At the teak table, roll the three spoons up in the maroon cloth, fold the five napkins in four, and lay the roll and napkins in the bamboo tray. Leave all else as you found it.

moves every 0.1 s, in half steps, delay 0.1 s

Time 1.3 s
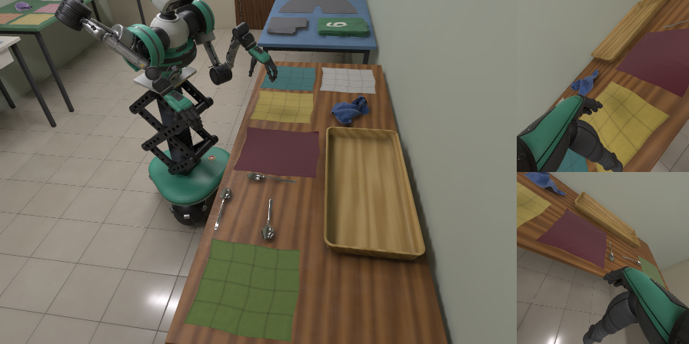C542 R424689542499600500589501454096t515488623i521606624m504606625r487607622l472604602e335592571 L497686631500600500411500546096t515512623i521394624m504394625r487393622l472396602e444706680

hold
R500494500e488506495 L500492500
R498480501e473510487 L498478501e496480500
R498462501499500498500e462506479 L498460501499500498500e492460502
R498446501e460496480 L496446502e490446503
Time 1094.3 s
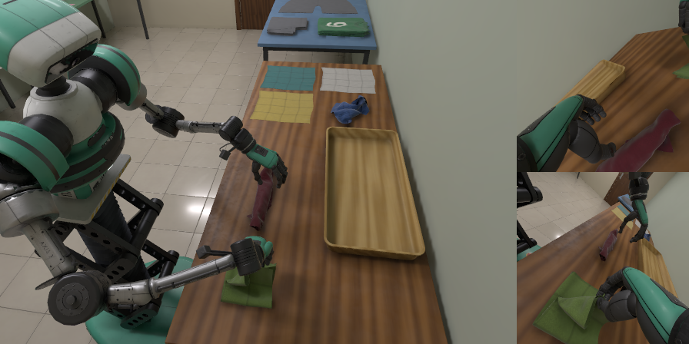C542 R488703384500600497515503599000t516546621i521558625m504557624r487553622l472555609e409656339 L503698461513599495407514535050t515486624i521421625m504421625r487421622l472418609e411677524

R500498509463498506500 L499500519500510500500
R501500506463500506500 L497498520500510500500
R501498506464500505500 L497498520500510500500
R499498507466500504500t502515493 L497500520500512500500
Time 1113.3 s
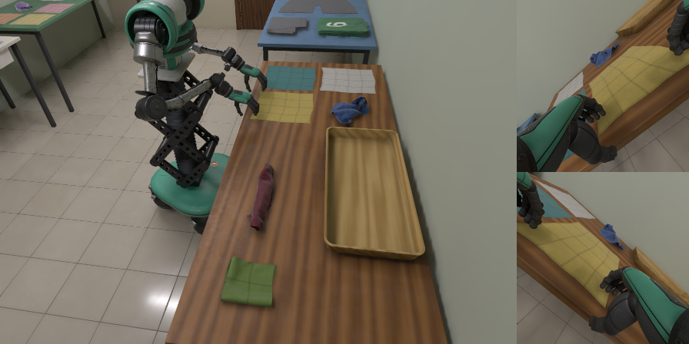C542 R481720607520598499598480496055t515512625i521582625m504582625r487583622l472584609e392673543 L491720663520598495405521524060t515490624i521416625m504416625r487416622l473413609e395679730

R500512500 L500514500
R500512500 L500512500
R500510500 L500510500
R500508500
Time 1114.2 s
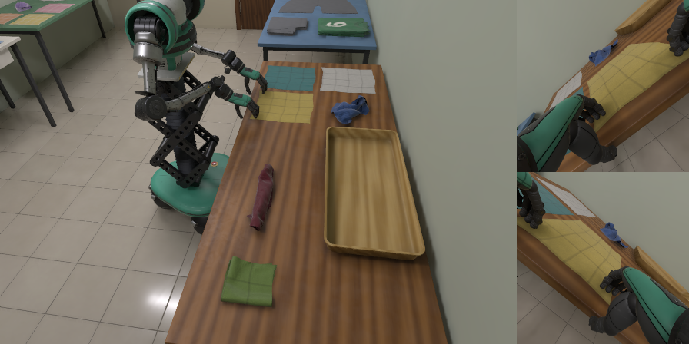C542 R481724607521598499598479496055t515512625i521582625m504582625r487583622l472584609e391674543 L491724663520598495405521524060t515490624i521416625m504416625r487416622l473413609e394680729

R496502502500500496500t500508499i500496500m500498500r500494500l500494500 L496502502t501492500i499504500m500502500r500506500l500507500
R494502501500500496500t500501500i500499500m500499500r500497500l500497500 L494502501498500496500t500496500m500504500r500503500l500503500
R494502501500500496500t500507499i500496500m500497500r500497500l500497500 L494502501500500496500t500493500i500504500m500503500r500503500l500503500
R494500501500500496500t501514498i500492499m500494499r500497500l500497500 L494502501500500496500t501486498i500508499m500506499r500503500l500503500
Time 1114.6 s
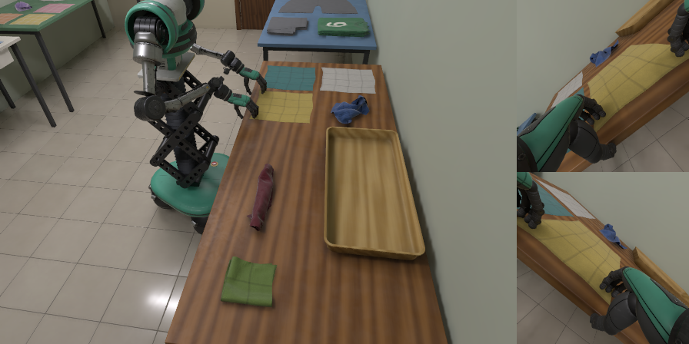C542 R480724607523597499597477496050t515516624i521580625m504582625r487578622l472580609e390674544 L490724663523597494406523524053t515486625i521419625m504417625r487420622l473418610e393679730

R496500500500500496500t501517497i500491499m500493499 L494502501498500496500t501484497i500509499m500506499r500504500
R496500500500500496500t501521496i499488498m500491499r500496500l500496500e499496494 L494502501497500495500t501479495i500513498m500508499r500504500l500504500
R498500501500500496500t501516497r500495500l500496500e499496494 L496502500t501481496i500511499m500507500r500505500l500504500
R500502500500500496500t501515497i500491499m500494500r500495500l500495500 L497502499500500496500t501482496i500511499m500506500r500505500l500505500
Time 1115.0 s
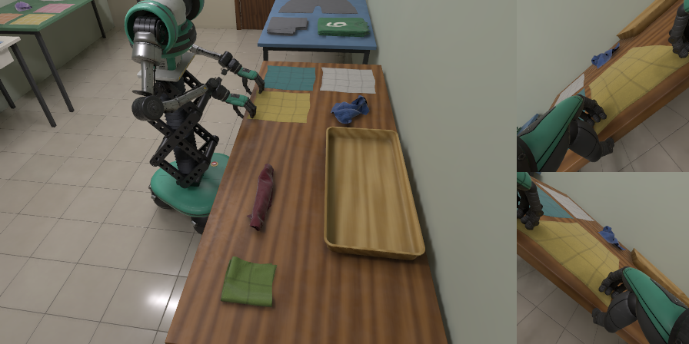C542 R478724607527596499596473496031t516526623i521571624m504574624r487574622l472576609e388673543 L488724663526596493407527524037t515477623i521427624m504424624r487425622l473423610e390678730

R500502500499500494500t501510498i500495500r500495500l500495500 L500502500500500496500t502481495i500511498m500506499r500505500l500505500
R500502500499500494500t499494501i500504502m500500501r500501500l500501500 L500502500499500494500m500505499r500504500l500505500
R500502500499500494500t499495501i500503501m500500501r500501500l500501500 L500504500499500494500t502485497i500507499m500504500r500504500l500504500
R500502500500500496500m500500501r500501500 L500502500499500494500t501487497l500503500
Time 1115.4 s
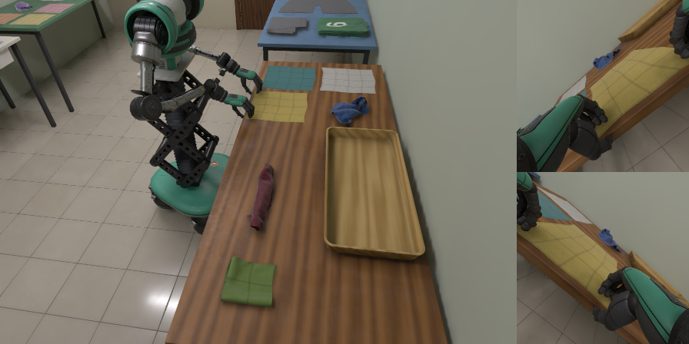C542 R478724607531595499595469497028t515527624i521569625m504570625r487570622l472572610e387673543 L487724663530595492408531524024t515472623i521434623m504431623r487431622l473429610e387678730

R498502501502500495500t500500501i500498500m500498500r500498500l500498500 L500502500499500494500t501485497i500506500m500502501r500503500l500503500
R496502500502500495500t500503500i500498500m501500500r500494500l500495500 L500504500t501486497m500503500r500503500l500503500
R496502500499500494500t501511498i500495499m500498499l500495500 L499504498498500496500t500505501i500495501m500500501r500499500l500499500
R496502500t500501500i501500500m500499500r500498500l500498500 L499504498498500496500t500500501i500498501r500503500l500502500
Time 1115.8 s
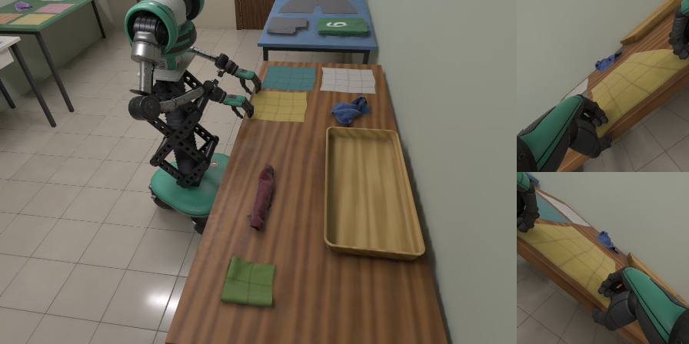C542 R477724608535594499594465496029t515525624i521568625m504570625r487567622l472570610e385673543 L486724664533594491409535523021t515470623i521435624m504433624r487434622l472433610e384677729

R496500502500500496500t500506499i500497500m500498500r500498500l500498500 L497502499500500496500t501493499i500502500m500501500l500503500
R496500502t501512497i500494499m500497500l500498500 L496502500500500496500t502483495i500508498m500503499
R496500500500500496500t501515496i499492498m500495499r500498500 L496500500498500496500t502482494i500509497m500504499r500502500
R496500500500500496500t502519493i499489497m500494498r500498500l501497500 L496500500498500496500t502481493i499510497m500505499l500501500
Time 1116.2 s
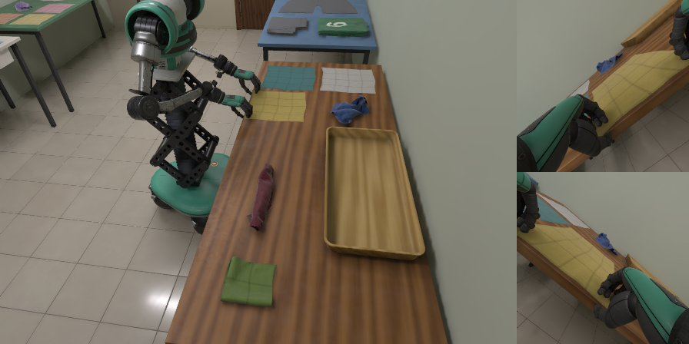C542 R476724608537593499593463497018t516533623i521565625m504568625r487565622l472567610e384673543 L485724663537593491410538523017t515467623i521436624m504434624r487437622l472435610e381676728

R498500501t501514495i500492498m500495499r500497500 L498500501t502481493i499509498m500504499
R500500500501500497500t500507498i500496500m500498500l500497500 L500500500500500496500t501485495r500501500l500501500
R500500500500500496500t499498501i500502501m500500501r500497500 L503500501t500495499i500502500m500501500r500502500l500502500
Rt499494503m500501501l500497500 L503500501t500500501i500499501m500500501r500503500l500503500
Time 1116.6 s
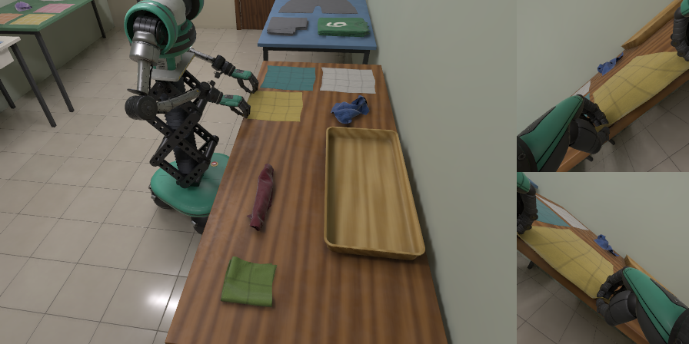C542 R475724608540592499592460497002t516543620i521558623m504563624r487562622l472564610e382672543 L484723663539592490411540523002t516457620i520442623m504439623r487438622l472436610e378675727

R500500500t499496502m500500501r500498500 L503500501t499505503i500497502m500498502e501500502
R498500501r500498500 L500500500t499505502i500498501m500499501r500502500l500502500e501498502
R496498502m500499500l500499500 L500500500t499502501i501500500m500501500r500502500l500502500e499498503
Rt500502500i500499501m500499500l500499500 L498500501i500502500m500502500r500502500e497498499
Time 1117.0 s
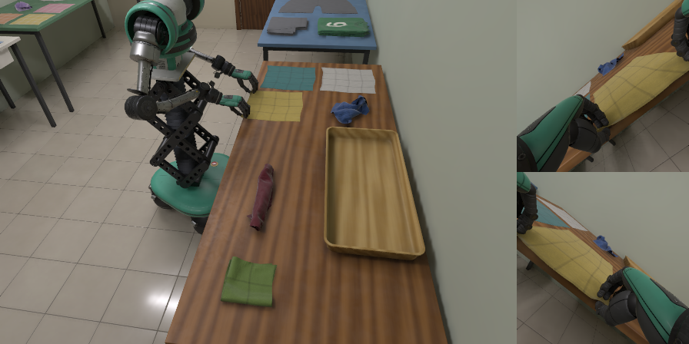C542 R475724608541591499591459497008t515538622i520560624m504563625r487559622l473561610e382672543 L484723664539592490411540523007t516460622i520440624m504438624r487441622l472439610e378675727

R496498502t500503499i500498500m500498499 L498498501t500499500i500501500e496500500
R496498500t500504499i500497500r500499500l500499500 L496496500e496498500
R496498500t499495502i501500501m500499501r500497500l500497500 Lt500499500i500501500m500501500r500501500l500501500e496498500
Rt499497503i501498501m500497501r500494500l500494500 L497496499t500497500i500502500
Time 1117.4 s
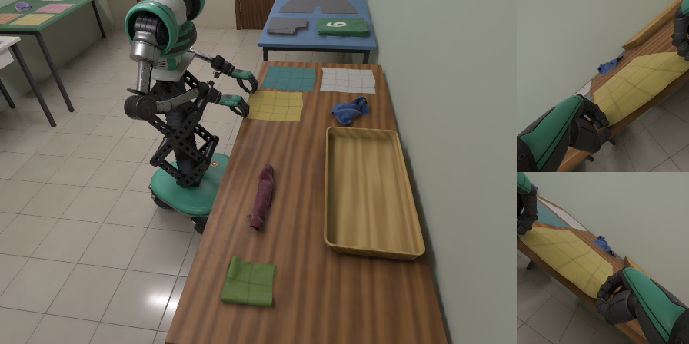C542 R474723608541591499591459497003t516541622i520558624m504561624r487558622l472560610e381672543 L483723664539592490411540523005t516460622i521441624m504439624r487442622l472440610e377675727

Ri500497501r500494500l500494500 Lt500496499m500501500
Rt500503501i500495500m500495500r500494500l500494500 Lt500495499i500503499m500502500r500501500l500501500
Rt500505500i500494500m500495500r500494500l500494500 Lt499503502i500502501m500503501r500506500l500506500
Rt500506500i500494500m500495500r500495500 Lt499503503m500503501
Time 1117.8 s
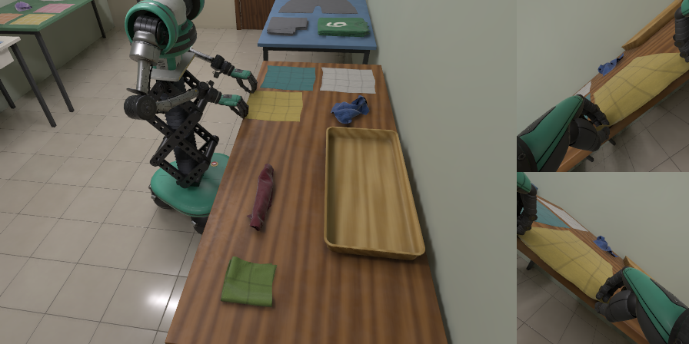C542 R474723608541591499591459497003t515539625i521556626m504558625r487551622l472553610e381672543 L483723664539592490411540523000t516457622i521443624m504441625r487444622l472442610e377674727

Rt500506500i500494499m500494500 Lt499502502i500503501m500504501r500506499l501506500
Rt500506499i500493498m500494499 Lt500498501i500505500m500505500r500506499l501506499
Rt501507499m500494499 Lt500495500i500506500m500506500
Rt501509497i499494498m500497498 Lt500494500i500506499m500507499
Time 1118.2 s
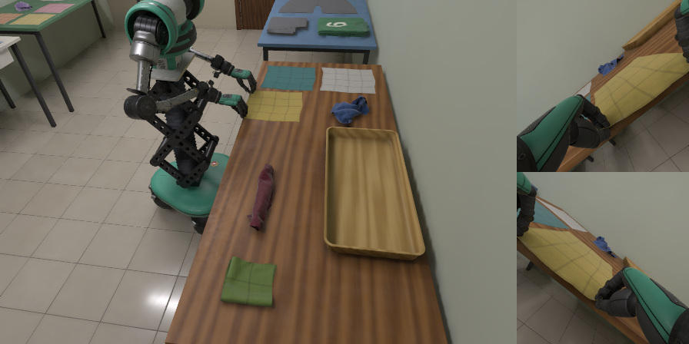C542 R474722608541591499591459497000t514541626i522552626m504555626r487547622l472550610e381672543 L483722664539591490411541523000t515460625i521446626m504444626r487451621l472450609e377674727

Rt502519493i498489496m500494497 Lt500493499i500507498m500507499
Rt503529487i497482492m501490495 Li500506498m501504498
Rt504529487 Lt501483494i499512496m501508497
Lt502473489i498517493m501510495
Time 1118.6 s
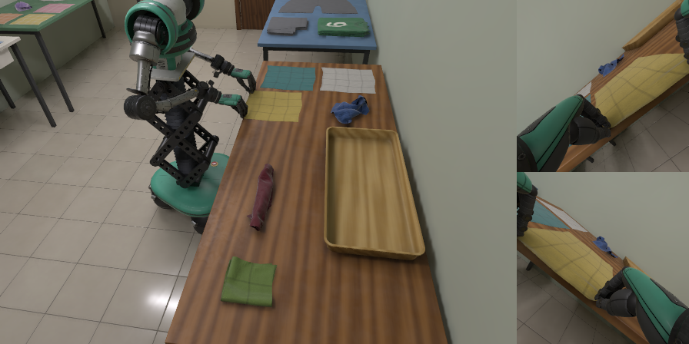C542 R474722608541591499591459497000t514546624i523551626m504553626r487547622l472549610e381672543 L483722663539591490412541523000t515459626i521447626m504447627r487453621l473451609e377674727

Lt503469487i498520492m501511495
hold
hold
Lt504470487
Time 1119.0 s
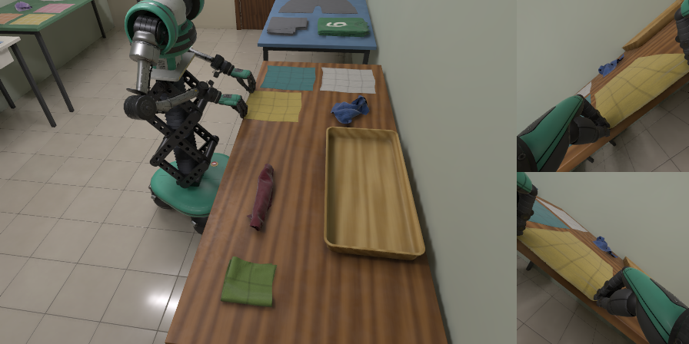C542 R474722608541591499591459497000t515546624i524550626m504554626r487547622l472549610e381672543 L483722663540591490412541523000t514457625i519447626m504447627r487453621l473451609e377674727

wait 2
R500502500
R500500500499500503500 L501504502
R500498500 L501500502
R502494499 L501496502
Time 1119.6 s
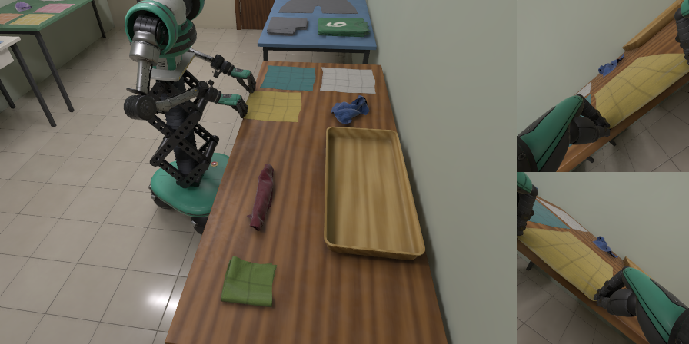C542 R474722609541591499591459497000t514547624i524550626m504554626r487547622l472549610e381672543 L483722663539591490412541523000t514457625i519447626m504447627r487453621l473451609e377674727

R502490499501500502500 L500494500499500503500
R502488499 L502490499500500504500
R504486498500500504500 L504486500
R508484498500500504500 L507482501502500504500
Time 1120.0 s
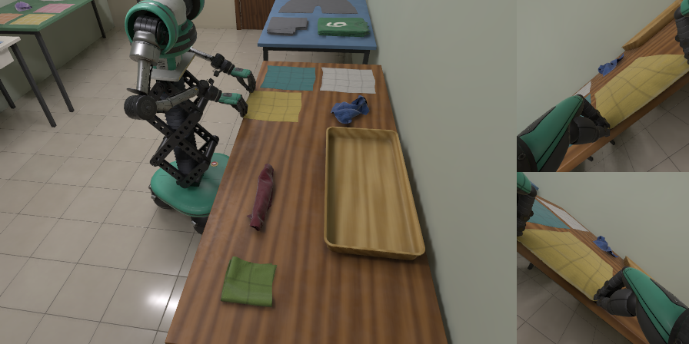C542 R474721609540592499592460497000t514547624i524550626m504553626r487547622l472549610e381671542 L483721663538592490411539523000t514457625i519447626m504447627r487453621l473451609e378674728

R514480497499502507500 L511482499503498505500
R516478496500502509500 L514478497502498508500
R518478495500500509500 L516478496502500508500
R516480496501500506500 L514480497502502508500e539508514
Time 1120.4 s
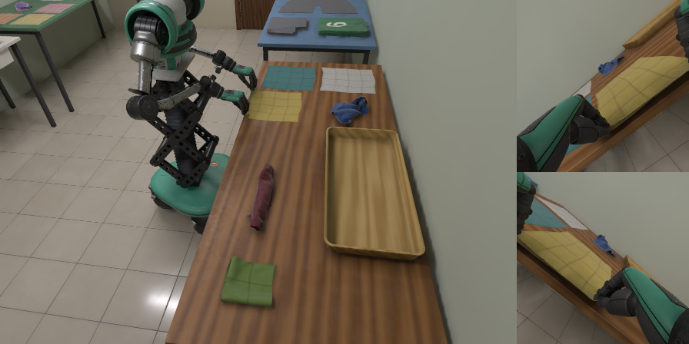C542 R476717608535594499594465496000t514547624i524550626m504554626r487547622l472549610e384672542 L485717663535593491409536522000t514457625i519447626m504447627r487453621l473451609e382675729

R514484497501500506500 L512484498501500506500
R510488497500500504500 L509488500502500504500
L504492500501500502500
hold
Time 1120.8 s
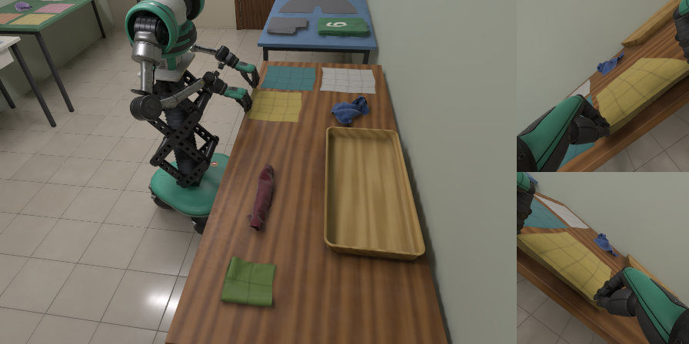C542 R478714607531595499595469496000t514547624i524550626m504554626r487547622l472549610e387672541 L487714663530595492408531523000t514457625i519447626m504447627r487453621l473451609e387677731

R500498500
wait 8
L500500500
hold
hold
hold
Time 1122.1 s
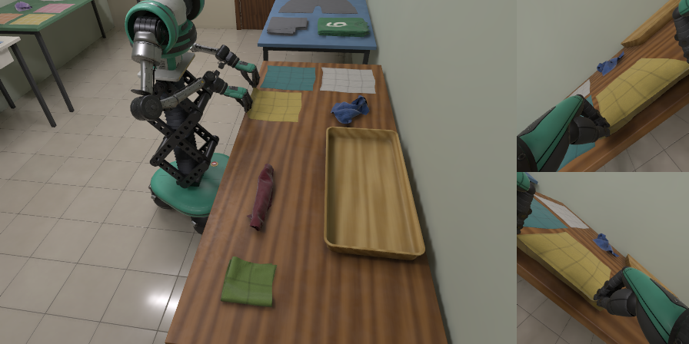C542 R479714607531595499595469496000t514547624i524550626m504554626r487547622l472549610e387672541 L487714663530595492408531523000t514457625i519447626m504447627r487453621l473451609e388677731

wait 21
R504494498 L504494500501500502500
R510488497501500502500 L511488499
R521480496499500503500 L519480497501500502500
R527474495500500504500 L527474495500500504500
R533468494500500504500 L533468494
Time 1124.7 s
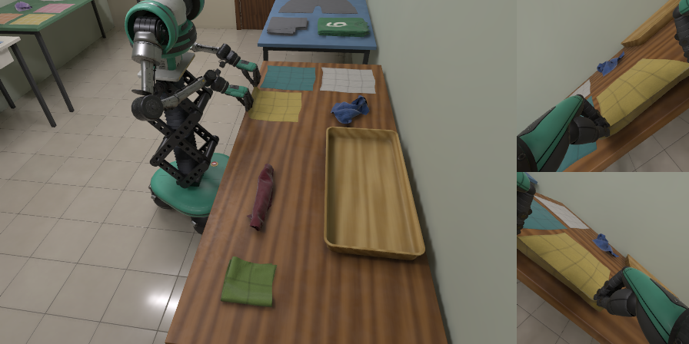C542 R480712607530595499595470496000t514547624i524550626m504554626r487547622l472549610e389672541 L489712662529595493408530524000t514457625i519447626m504447627r487453621l473451609e390678731

R535466493500500504500 L536466495502500504500
R537468492500500504500 L536468495502500504500
R537472492500500504500e538498500 L536472495501500506500
R535478493500500504500 L534478496
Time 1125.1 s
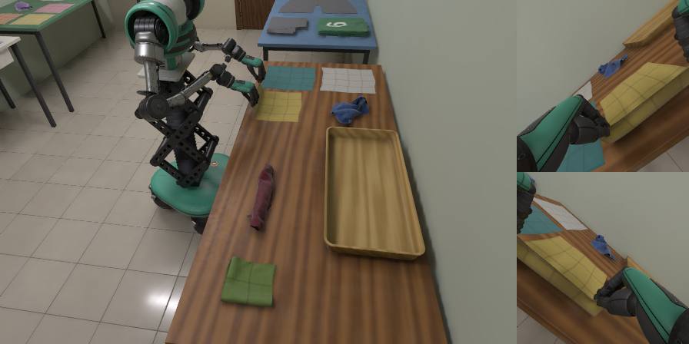C542 R487705606527596499596473497000t514547624i524550626m504554626r487547622l472549610e395672542 L496706661526596493407527524000t514457625i519447626m504447627r487453621l473451609e399681729

R533482494500500504500 L534482496502500504500
R533484494500500504500 L533484494502500504500
R535484493500500504500 L533484494501500506500
R535484493500500504500 L534484496
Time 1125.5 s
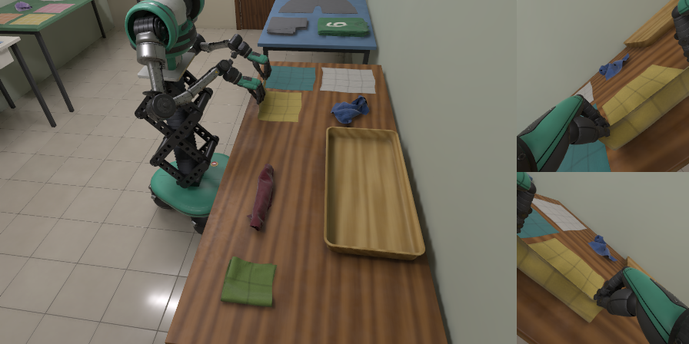C542 R494702605524597499597476497000t514547624i524550626m504554626r487547622l472549610e402672543 L502702660523597494406524524000t514457625i519447626m504447627r487453621l473451609e408683726

R535486493500500504500 L536486495502500504500
R535488493500500504500 L536488495502498504500
R535490493500500504500 L535490493501500506500
R535492493500500504500 L534492496501500506500
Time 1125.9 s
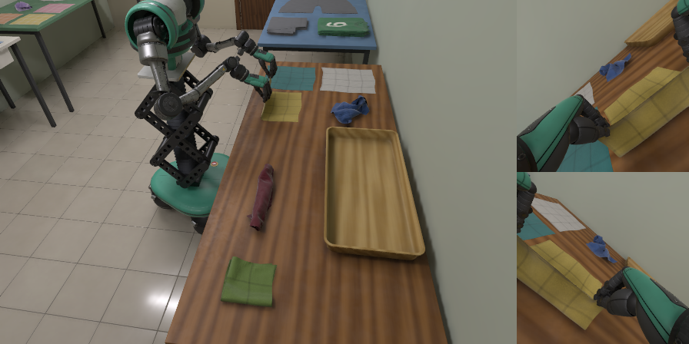C542 R501699604521598499598479497000t514547624i524550626m504554626r487547622l472549610e408673544 L509699659520598495405521524000t514457625i519447626m504447627r487453621l473451609e416684722

R536494495500500504500 L534494496503500505500
R536498495499500507500 L536498495502500504500
R535502493499500507500 L536502495500500504500
R537504492501500506500 L536506495501500506500
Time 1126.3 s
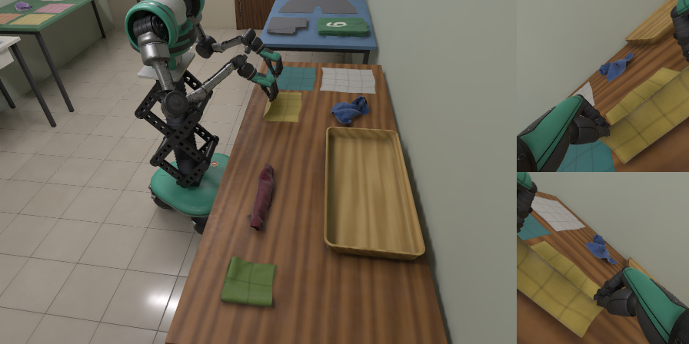C542 R508698603517599500599483497000t514547624i524550626m504554626r487547622l472549610e414672547 L516698658516599496404517524000t514457625i519447626m504447627r487453621l473451609e424684719

R537506494500500504500 L536508495501500506500
R537510494500500504500 L536510495503500505500
R537512492498500505500 L536512495503500505500
R535514493501500506500 L536514495501500506500
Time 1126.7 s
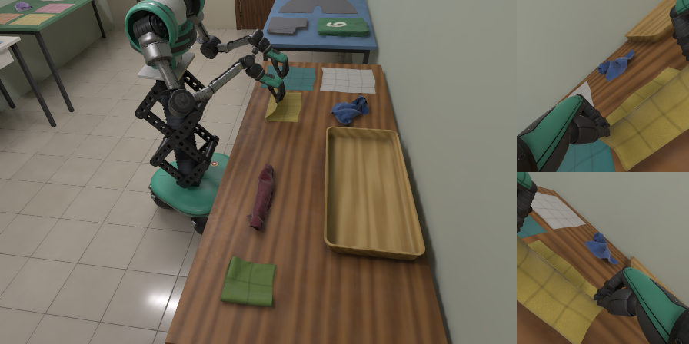C542 R515700601513599500599487497000t514547624i524550626m504554626r487547622l472549610e420672550 L523700657512599497404512525000t514457625i519447626m505447627r487453621l473451609e431683715

R533514494501500506500 L533514494500500504500
R531516495500500504500 L531516495502500504500
R530516493500500504500e524492508 L529516496502500504500
R529518494500500504500 L528518497501500506500
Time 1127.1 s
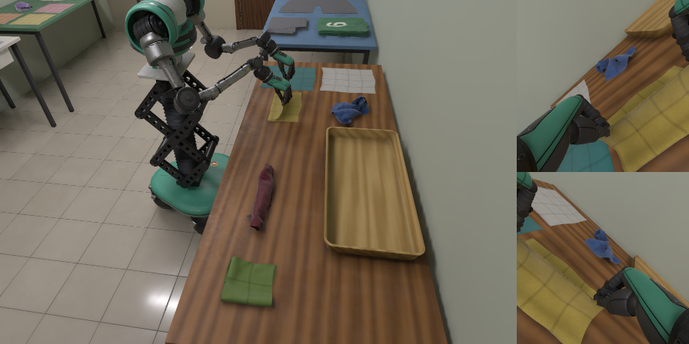C542 R522703600508600500600492497000t514547624i524550626m504554626r487547622l472549610e425671552 L530703656508600498403508525000t514457625i519447626m505447627r487453621l473451609e437682712

R527520495500500504500i495484493 L525520496
R525526496498500505500 L525524496502500504500
R525528496 L525528496502500504500
R526530493500500504500 L526532498503500505500
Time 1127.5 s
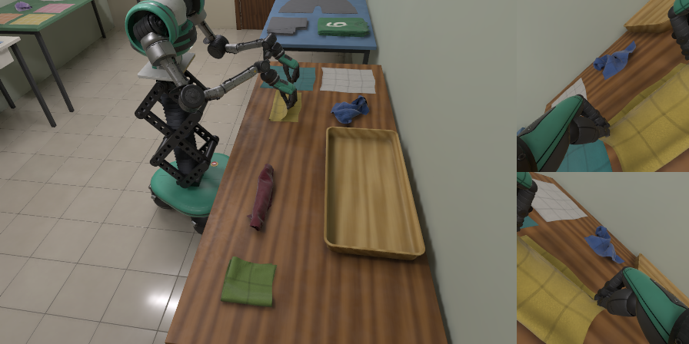C542 R527707599504600500600496497000t513548624i522551626m504554626r487547622l472549610e429670555 L535707655504600498403505525000t514457625i519447626m505447627r487453621l473451609e441680709

R524532494500500504500 L525532496
R521528493 L521528498502500504500
R516524496499500503500 L517524498
R510518497 L511518499501498502500
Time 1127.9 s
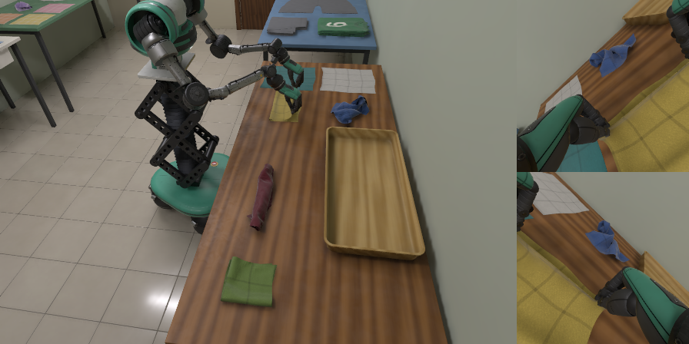C542 R532713598501600500600499497000t513548624i521551626m504554626r487547622l472549610e433670558 L540713654501600500403501525000t514457625i519447626m505447627r487453621l473451609e445679706

R507514496 L507512501
L505506502500500500500
hold
hold
